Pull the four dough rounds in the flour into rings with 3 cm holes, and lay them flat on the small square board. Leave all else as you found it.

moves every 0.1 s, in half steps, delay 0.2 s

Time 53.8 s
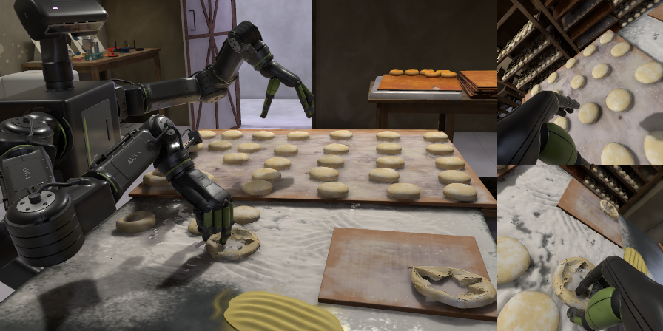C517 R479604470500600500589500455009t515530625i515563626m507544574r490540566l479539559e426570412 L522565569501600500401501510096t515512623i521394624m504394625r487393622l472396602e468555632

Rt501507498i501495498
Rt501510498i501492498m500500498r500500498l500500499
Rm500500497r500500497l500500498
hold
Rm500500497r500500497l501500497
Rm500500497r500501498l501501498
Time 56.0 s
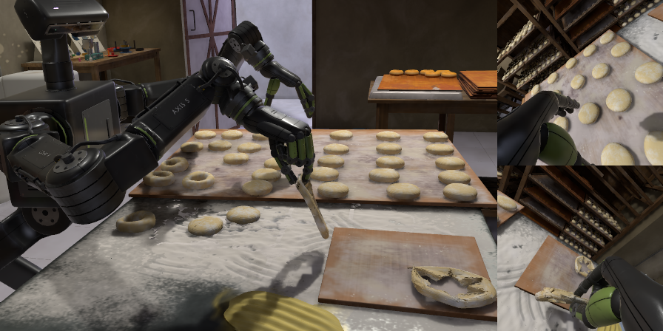C517 R528570460523597491591475467000t514536625i516559626m507544569r490541561l479540555e442558422 L522566569501600500401501510096t515512623i521394624m504394625r487393622l472396602e468555632

R596498488496494484500
R595502486494496485500
R593504487494496485500
R593506487496494484500
R593508487496494484500e535498551
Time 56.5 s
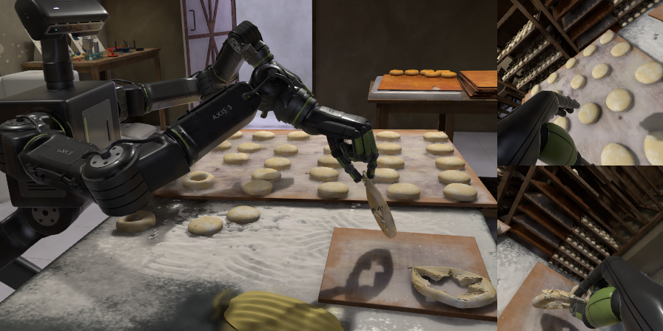C517 R553569456534593489589464472000t514536625i516558626m507544569r490541561l479540555e452559433 L522566569501600500401501510096t515512623i521394624m504394625r487393622l472396602e468555632

R584510487497494486500
R572508490498496488500
R555508492499498489500
R544506496500498491500
R532504496499498494500
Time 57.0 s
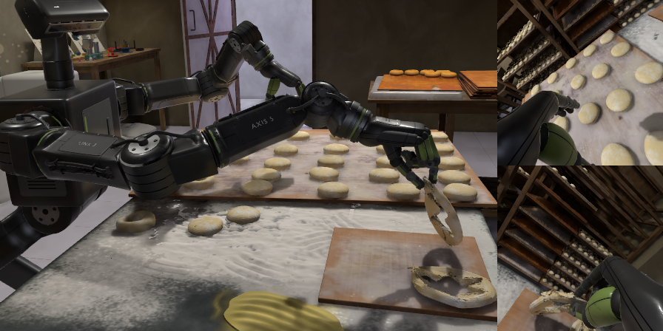C517 R578571453545588488586453478000t514536625i516558626m507544568r490541561l479540555e461558448 L522566569500600500401500510096t515512623i521394624m504394625r487393622l472396602e468555632

R521506497500498496500
R507518501500498500500
R490532503501500506500
R471540505502502512500
R457546508504500516500
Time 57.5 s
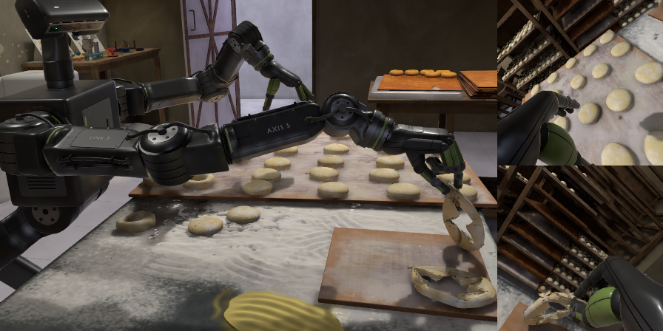C517 R582576452545588489586453479000t514536625i516558626m507544568r490541561l479540555e464558454 L522566569501600500401501510096t515512623i521394624m504394625r487393622l472396602e468555632

R449556510506500519500
R451564511506500524500
R464562509505500522500
R479556507505500518500e501508502
R488548502503500514500e505506509
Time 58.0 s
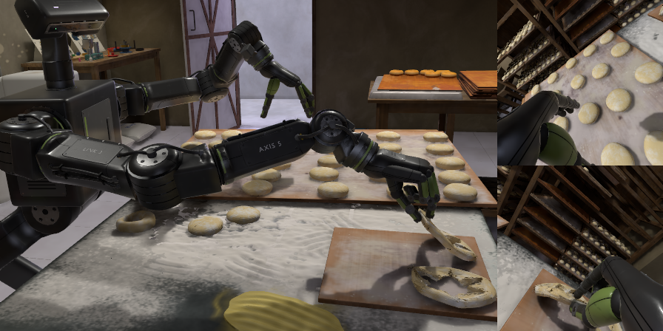C517 R571591455530595493592469477000t514536625i516557625m507544568r490541561l479540555e460566446 L522565569501600500401501510096t515512623i521394624m504394625r487393622l472396602e468555632

R494534501501498511500
R497520502501498506500t501501499i500499499m500500501r500500501l500500501
R498504501501500502500t501495500i500506500m500500502r500500502l500500502
Rt501490500i499510500m499501503
Rt501489500i499510500m500500502r500500502l500500502
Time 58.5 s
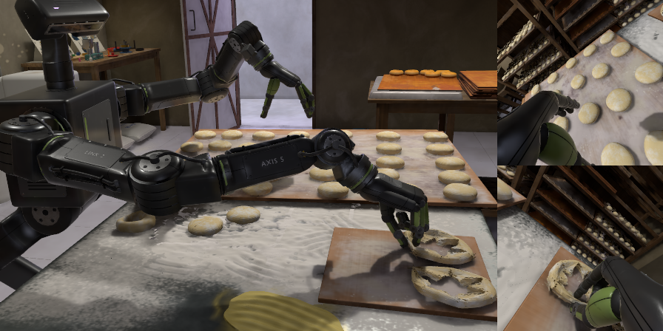C517 R569600455521598495595479477000t514536624i516558625m507544569r490541562l478540555e461567447 L522565569501600500401501510096t515512623i521394624m504394625r487393622l472396602e468555632

Rt501488501i499508500m500500502r500500502l500500502
Rt500488501m500500502r500500502
R496502500t500488501i500501500r500500502
Rt500489502i500499501m500500502l500499501
Rt500490502i500498500m500499501r500499501
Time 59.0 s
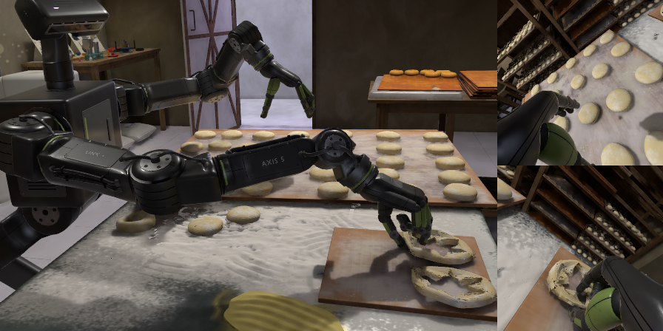C517 R569600455521598495595479477013t515529623i515569625m506544573r490541565l478540558e461567447 L522566569501600500401501510096t515512623i521394624m504394625r487393622l472396602e468555632

Rm500499501
Rt500491502l501500501
hold
R497504499
R498494501
R498480501
R497462499t499496501
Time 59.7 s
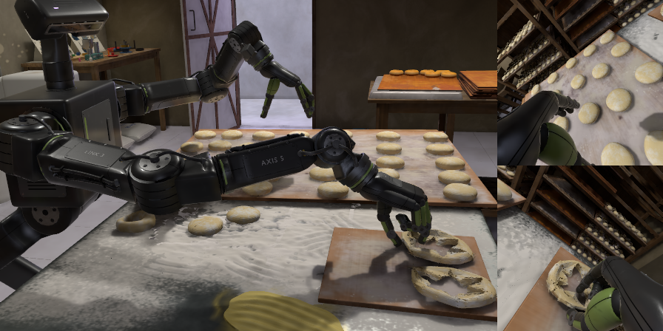C517 R569599455520598495595479477018t516523625i515567625m506544574r490540566l479539560e461566448 L522566569500600500401501510096t515512623i521394624m504394625r487393622l472396602e468555632

R492450502500502500500t500509499i500495500
R463458512501508502500t500517499i501490500
R432472522502512503500t500509498i500498499
R413482525501516506500t500507498i500497499m500500498r500501498l500500498
R408482528501518506500t500504500i500497500m499500500r500500501l500499500e474500457
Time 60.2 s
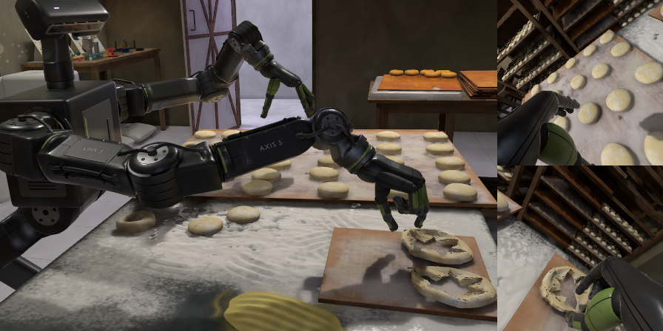C517 R561590458519598495594481472006t515531625i516560625m506543574r490540566l479539560e458564441 L522566569500600500401501510096t515512623i521394624m504394625r487393622l472396602e468555632

R407482531503520505500t500502501i500499501r500500501e475496464
R406484532504520507500t500501501i500498501m500500501l500500501e480496472
R406488532502518508500e483494478
R405490530502518508500t500504499i500495499m500500499r500500498l500501499
R405492530504518507500t500503500i500498500m500500501r499500500l501500500
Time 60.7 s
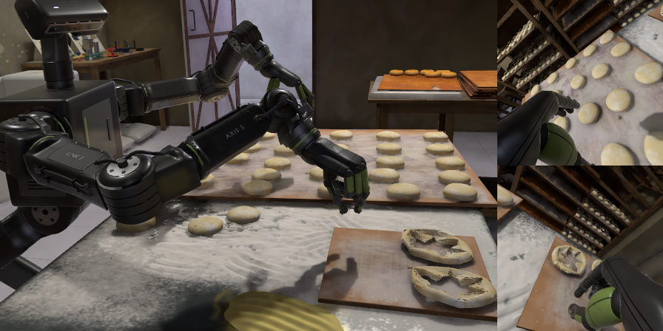C517 R538587466514599494589485457003t515533625i516559626m506543574r490540566l479539560e451564431 L522565569500600500401500510096t515512623i521394624m504394625r487393622l472396602e468555632

R406496532504518507500t500505499i501496499m500500499r500500499l500500499
R406500532504520507500t500499500i500501500m500500501r500500501l500500501e497490495
R406504532504520507500t499500500e496470493
R405506530504518507500t500499501e496458493
R405506530505518509500e495452496 Le497494504
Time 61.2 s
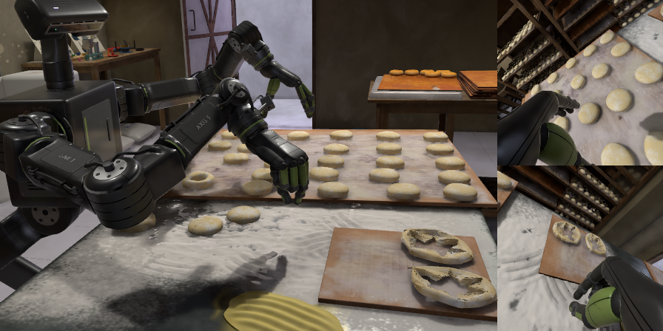C517 R512587474509600495580490441000t515537624i516556625m506543574r490540566l479539559e448562428 L522566569500600500401500510096t515512623i521394624m504394625r487393622l472396602e468556632

R406514532505518509500e498448501
R407514534504518507500e501442506
R412512531506518506500e502440512
R419514527506516506500e503452514
R434512521503514505500e505460518
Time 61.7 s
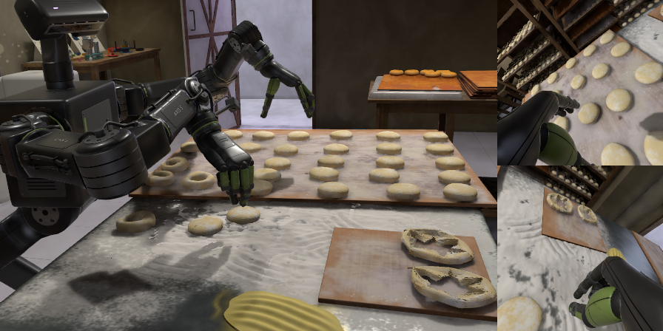C517 R484590483503600498568497427000t515536625i516557625m506544575r490540566l478539560e447547428 L522565569500600500401500510096t515512623i521394624m504394625r487393622l472396602e468555633

R450508517502510503500e505466518
R471504509502506503500e503480510
hold
hold
hold
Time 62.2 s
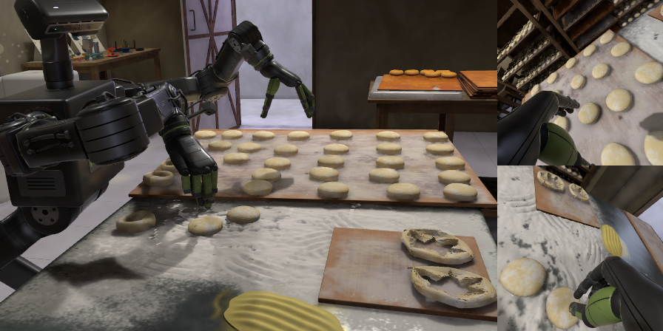C517 R473593487501600500562500422000t515536625i516557625m506544575r490540566l478539560e448540431 L522565569501600500401501510096t515512623i521394624m504394625r487393622l472396602e468554633

R497518499e499498498
R498538497e498496501
R498542497e499494503
R499538498e502490508
R498536501e505488509
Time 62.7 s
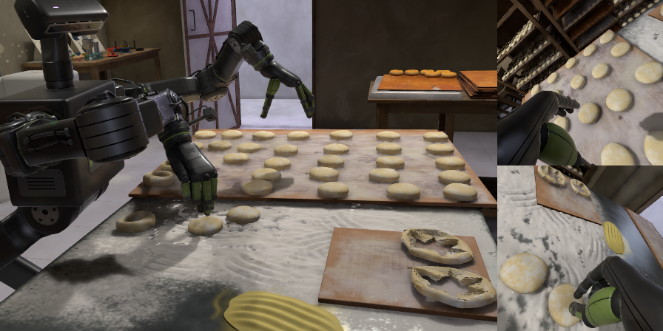C517 R473598486500600500562500422000t515536625i516557625m506544575r490540566l478539560e448539432 L522566569500600500401501510096t515512623i521394624m504394625r487393622l472396602e468555633

R498538501e506492510
R497536499t500500499e507502508
R496532497i500502501
R496532497i499504502
R496532497t500502500i499502501
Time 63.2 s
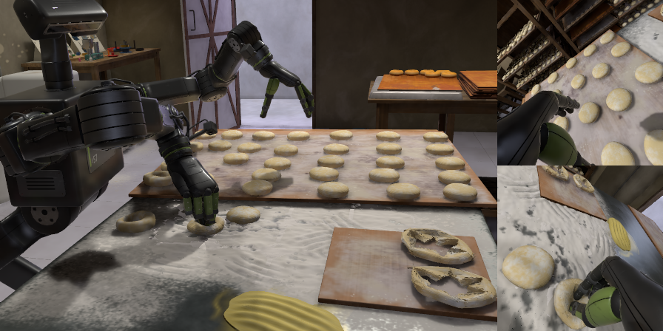C517 R473604486502600500562499421000t515538624i517554624m506544575r490540566l478539560e448536433 L521565570501600500401501510096t515512623i521394624m504394625r487393622l472396602e468555633

R496532497t501511497i501494498m500500497r500500498l500500498
R496534497t502519493i502486494r500500497l501500497
Rt503521492i503484493m500500497
R496530497t503519493i503486494m500500498r500500498
Rt502512496i501492497m500500499
Rt501501500i499502501m500500502r500500501l500500501
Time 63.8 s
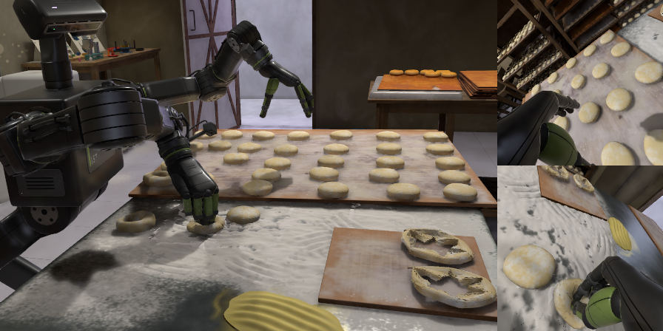C517 R473604487502600500562499421000t515541623i517551623m506544572r490540564l479539557e449537433 L521565570501600500401501510096t515512623i521394624m504394625r487393622l472396602e468555633

Rt500492501i497509502m500500503r500500502l500500502
Rt501491502i498511503
Rt502489502i498512503m500500502r500500502
Rt502484503i497518504l500500501
R495528496t502482503i496520503
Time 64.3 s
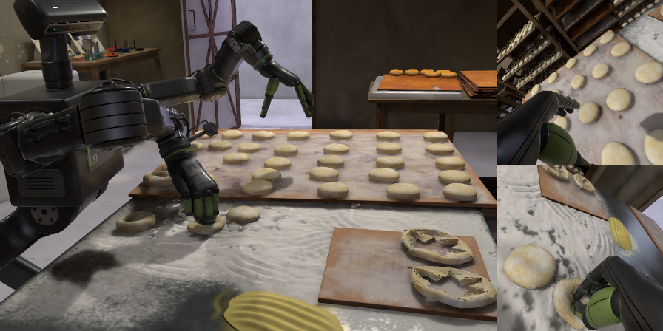C517 R474604487502600500562499421000t514539622i517553623m506544574r490540565l479539559e449537434 L521565570501600500401501510096t515512623i521394624m504394625r487393622l472396602e468555633

R495526496t502479503i496524503
R494524497t502474503i496529503
Rt503472503i497531503
R495522496t502466502i497535502
R495520496t503467501i498533500
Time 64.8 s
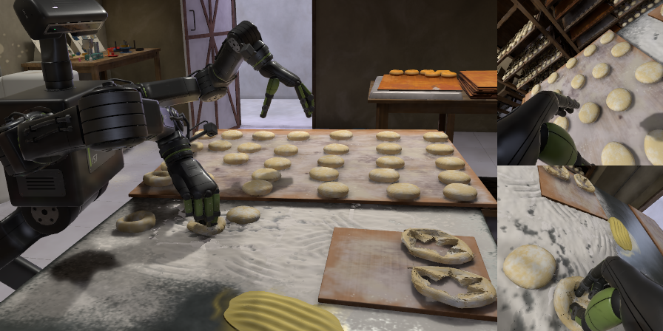C517 R474604486502600500562499422010t516530622i516566623m506544575r490540566l479539560e449537433 L521565570501600500401501510096t515512623i521394624m504394625r487393622l472396602e468555633

Rt502462499i499537498e505502504
R496520497t502468498i500533497
R496520500t498465495i501534494
R494518501t501466494i502528493
R494516501t502465492i502524493
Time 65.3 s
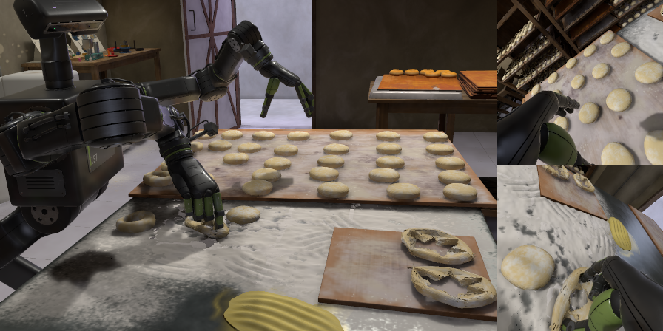C517 R474604486500600501562500421053t517504624i515600623m506544575r490540566l479539560e448535433 L522565569501600500401501510096t515512623i521394624m504394625r487393622l472396602e468555633

R496512500t498470491i502521492
R496508500t503473490i502514493
Rt501480491i501507496e503496505
R496502500t501487494i500501500
R497496502t499495497i500497503
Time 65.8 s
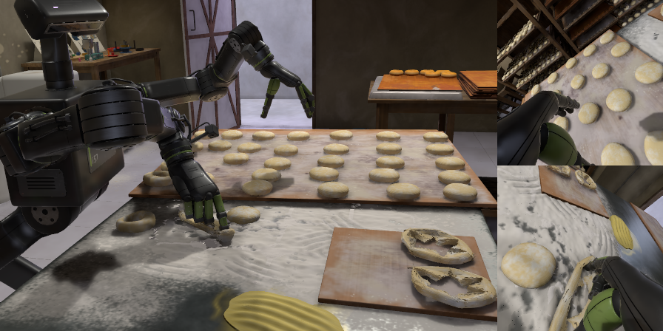C517 R473606486500600501562501421088t518477619i517616618m506544575r490540566l479539560e448535434 L522566569500600500401500510096t515512623i521394624m504394625r487393622l472396602e468555633

R498490501t498500500i499493504
R497486499t498512504i499480506m500500499
R497484499t498527508i499471505m500500497r500501498l500500498e496488500
R498484501t499539508i501462502r500500497e494480501
R500488500t500543505i502461496m500500497l501500497e495484503
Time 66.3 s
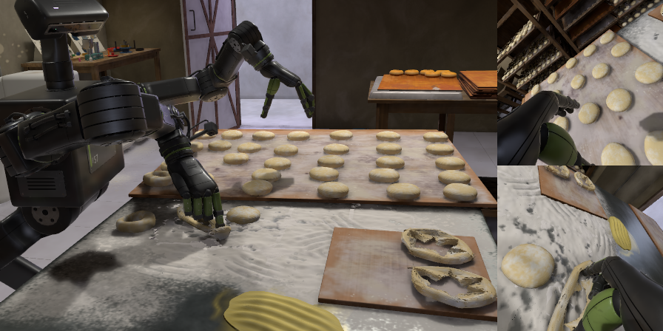C517 R473603486500600500562500422059t516493624i515588627m506544573r490540565l479539559e448533434 L522565569501600500401501510096t515512623i521394624m504394625r487393622l472396602e468555633

R500492500t501535500i503470493m500500497r500500497l501501497
R497494499t502533489i503473488m500500497r500500497
R497496499t499478497i498503502m500500504r500500503l500499503
Rt499481499l500499504
R500496500t498491501
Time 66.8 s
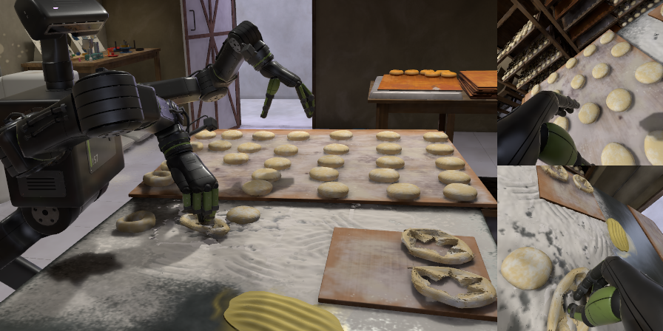C517 R473601486500600500562500421008t516526625i517553622m506543572r491540563l479539557e447531434 L522565569501600500401501510096t515512623i521394624m504394625r487393622l472396602e468555633

Rt500516499i500500502m500500501
Rt500520499
Rt501514497i502489497m500500499
Rt500503500i500498500m499500500
Rt500503499i500496498m499500500
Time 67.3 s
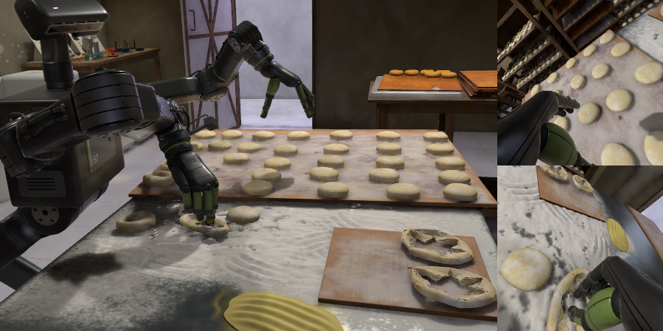C517 R473601486500600500562500421000t516536623i517554624m506544574r490540566l479539559e447531434 L522565569501600500401501510096t515512623i521394624m504394625r487393622l472396602e468555633

R497498499t501514495i502486494m500500498r500501498l500500498
R497496499t500501500i500501500m501500500r499500500l500500501
Rt501508497i501493497m501500499r500500499l500500499
R499494498t500498502i499507502m500500501r500500501l500500501
R499488498t500501500i500500501
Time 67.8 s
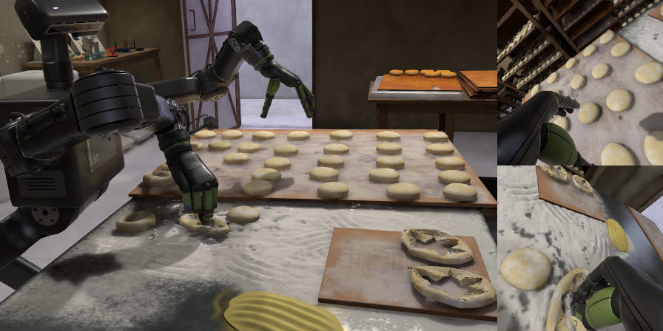C517 R473601486500600500562500421000t515539622i517551623m506543573r490540565l479539559e446531434 L522566569500600500401501510096t515512623i521394624m504394625r487393622l472396602e468555633

R498480501t500499501i500502501m500500498r500501498l500500498
R498478501t500498501i500503501m500500501r500500501l500500501e490476503
R498486501i499504501l500500501
hold
hold
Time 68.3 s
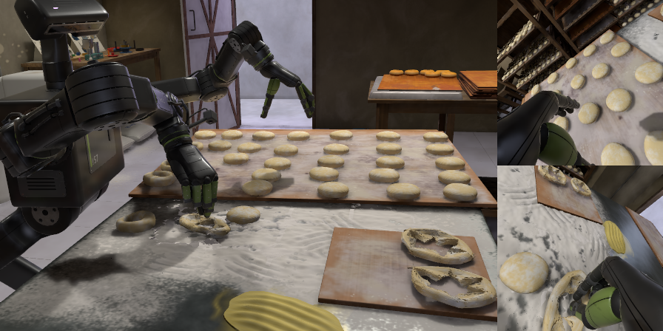C517 R473597486500600500562500421000t515537624i516556625m506543574r490540566l478539559e445527434 L522565569501600500401501510096t515512623i521394624m504394625r487393622l472396602e468555633

hold
R499498498500456500500
R499498498500412500500
R498496497501398497500e418530415
R498496497501398497500
R496498497499400498500
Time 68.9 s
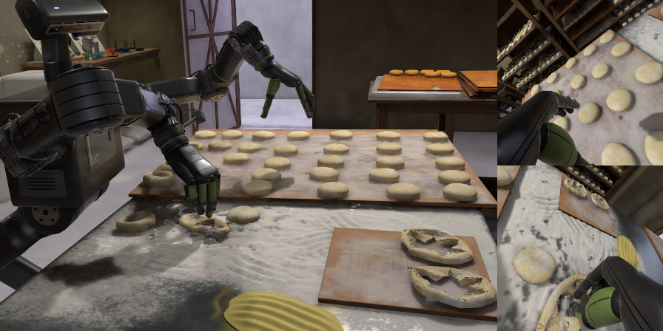C517 R473597486499600500589501454000t515536624i516557626m506543574r490540566l478539560e434531422 L522566569500600500401501510096t515512623i521394624m504394625r487393622l472396602e468555633

R499498498499404498500e412542441
R500498500501412497500
R500496500501420497500
R499500498501430497500e466520485
R500514500502458499500
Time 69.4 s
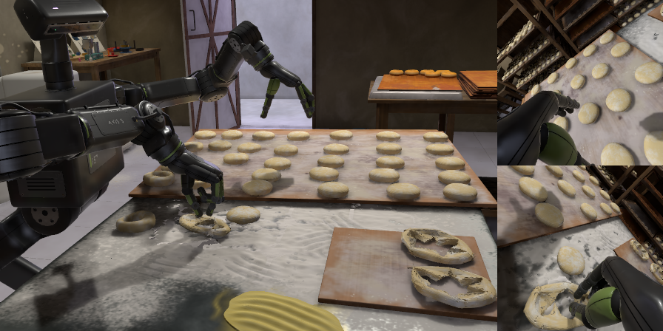C517 R473597486500600499588501547000t515536624i516557626m506543574r490540566l478539560e414542408 L522566569500600500401501510096t515512623i521394624m504394625r487393622l472396602e468555632

R498524501
R498528501
R498524501t500494500i499507500
R498516501t500482500i499519500
R497510499t500479500i499521500
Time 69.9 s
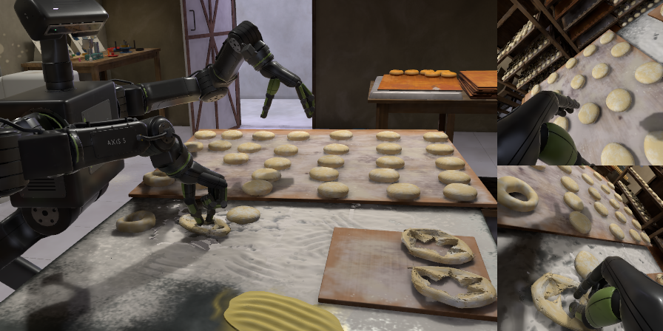C517 R473603486500600500578500562000t515536624i516558626m506544574r490540566l478539560e413545407 L522566569500600500401501510096t515512623i521394624m504394625r487393622l472396602e468555632

Ri500518499
Rt500488500i500513499
R498502501t500492500i500509499
Rt500492500i500506500
Rt500493500
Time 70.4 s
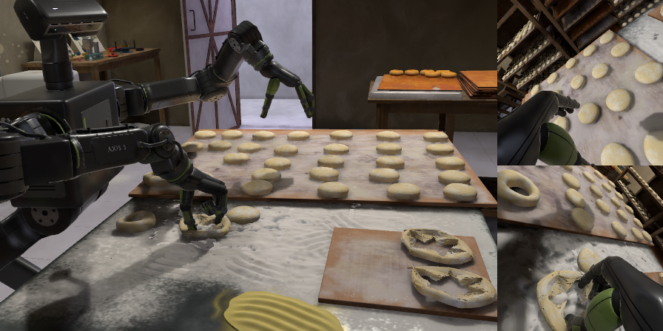C517 R473604486500600500578500562030t515517624i515580625m506544575r490540566l478539560e413545407 L522565569501600500401501510096t515512623i521394624m504394625r487393622l472396602e468555632

Rt500494500i500501500
R496494500t500501500i500499500
R496486500t500509500i500492500m500500498r500500498l501500499
R498484501t501516499i501487500m500500497r500500497l501500497
R500488500t501516498i501486499m500500497
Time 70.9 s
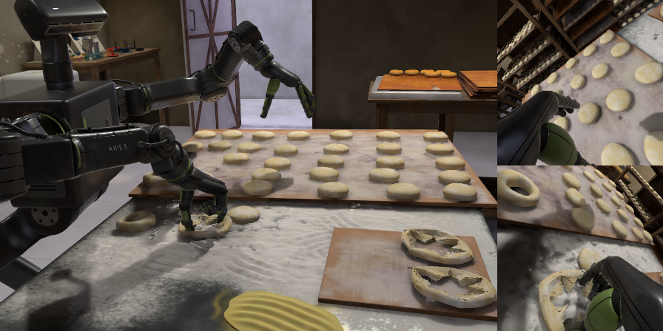C517 R473603486500600500578500562033t515515624i515581625m506544574r490540566l478539560e412545407 L522566569500600500401500510096t515512623i521394624m504394625r487393622l472396602e468555632

R500490500t501514497i501487498m500500497r500500497l501500497
R498486501t501511498i501489498m500500497r500500497l501500497
R498478501t499497502i499500501m500500503r500500503l500500503
R498482501t499493502
Rt499499501i499498500m500500502r499500502l500500502
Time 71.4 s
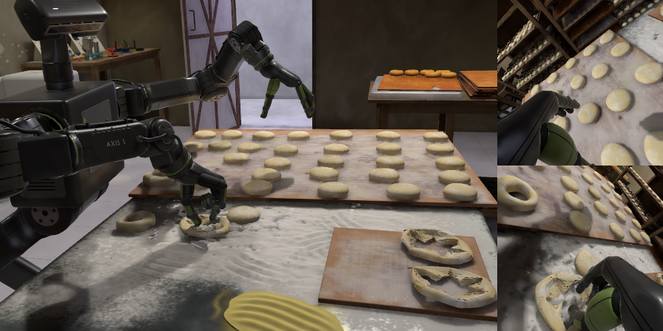C517 R473600486500600500578500562005t516534622i517564624m506543570r491540562l479539556e412544407 L522566569500600500401501510096t515512623i521394624m504394625r487393622l472396602e468555632

Rt499498501i499501501m500500502r500500501l500500501
Rt500500501m500500501
R498504501t500502501i500498501r500500501
R498512501t500501500i500497500
R498518501t501505499i501494499m500500499
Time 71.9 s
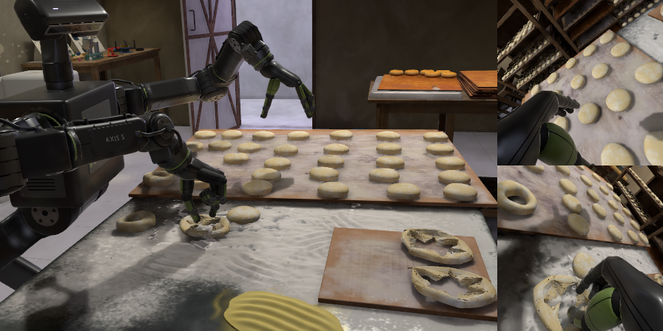C517 R473599486500600500579500562012t515528624i515567626m506543574r490540566l479539559e412544407 L522566569501600500401501510096t515512623i521394624m504394625r487393622l472396602e468555632

R498520501t501509498i501492498m500500498r500500498l500500498
R498518501t500503499i500497499
R498512501t499489501i499511501m500501500r500500499l500500499
R498506501t499476501i499523501m500500502r500500501l500500501
Rt499475501i499524501r500500502
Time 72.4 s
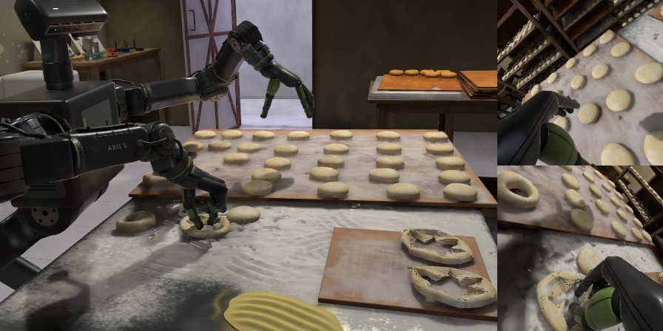C517 R473604486500600500578500562004t516534623i516561624m506543572r490540564l479539558e413546407 L522566569500600500401501510096t515512623i521394624m504394625r487393622l472396602e468555632

Rt500478500i500520500
Rt500484499i500513499
Rt500488499
Rt500491499
R498494501t500503500i500498500
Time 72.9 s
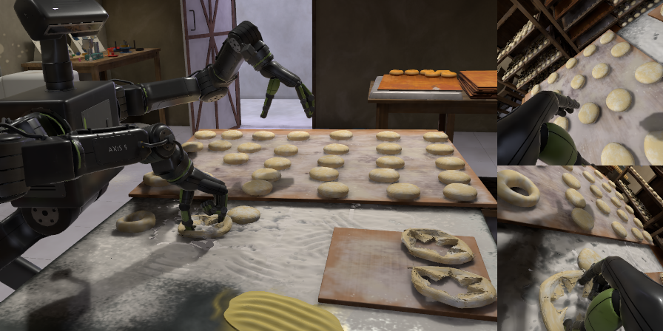C517 R473604486500600500578500562044t515506624i515588625m506543574r490540566l478539559e413546407 L522566569501600500401501510096t515512623i521394624m504394625r487393622l472396602e468555632

R498486501t500513501i500489501m500500498r500501498l501500499
R498484501t501520500i501483500m500500497r500500497l501500497
R498488501t501517499i501485499m500500497
R498490501t501514498i501487498m500500497r500500497
R498488501t500512498i500489498m500500497r500500497l501500498
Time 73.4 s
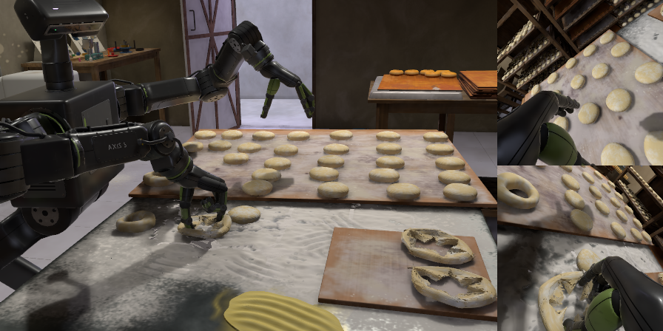C517 R473602486500600500579500562023t516521624i516573625m506543572r490540563l479539557e413545407 L522566569500600500401501510096t515512623i521394624m504394625r487393622l472396602e468555632

R498484501t499498501i499499501m500500503r500500503l500500503
R498486501t499497502i499501502
Ri499503501
Rt500506499i500494499m500501500r500501500l500501500
R498496501t500502500i500497500m500500501r500500501l500500501
